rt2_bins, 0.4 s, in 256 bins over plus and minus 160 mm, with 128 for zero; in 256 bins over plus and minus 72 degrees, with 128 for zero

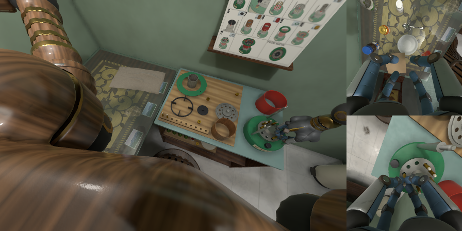R 475 -480 917, 0 0 -100, 97 -25 0, 7, tips 0 -12 178, 14 0 178, 0 14 178, -13 0 178. L -7 732 1211, 0 0 -100, 88 -47 0, 50, tips 0 35 179, 35 0 178, 0 -35 178, -34 0 178. Base. Camera 90 23 1556, 39 16 -91, 37 -93 0

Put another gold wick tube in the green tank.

0 129 129 127 128 128 128 255 128 128 128 128 128 128 128 128 128 128 128 128 128 128 128 128 128 128 189 128 128 128 128 128 128 128 128 128 128 128 128 128 128 128
